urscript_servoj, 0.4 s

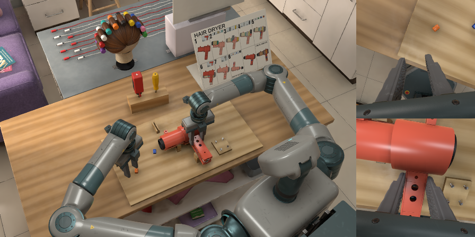R joints 82 28 -85 112 -97 94 -86, 539 -82 86, 0 0 -100, -19 -98 0, 39. L joints 92 49 -83 116 -85 97 -92, 539 247 180, 0 0 -100, 35 -94 0, 38. Torso joints 665. Base. Camera -150 546 1502, 47 -36 -80, -60 -80 0
servoj([1.4317, 0.4913, -1.4823, 1.9480, -1.6844, 1.6335, -1.5044]) # right
rq_move(177) # right
servoj([1.6088, 0.8580, -1.4457, 2.0243, -1.4841, 1.6929, -1.6138]) # left
rq_move(179) # left
set_torso([0.665])
set_base([0.000, 0.000, 0.0000])

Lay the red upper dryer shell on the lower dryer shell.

servoj([1.4253, 0.4856, -1.4817, 1.9468, -1.6872, 1.6278, -1.4804]) # right
rq_move(197) # right
set_base([0.000, 0.000, 0.0002])
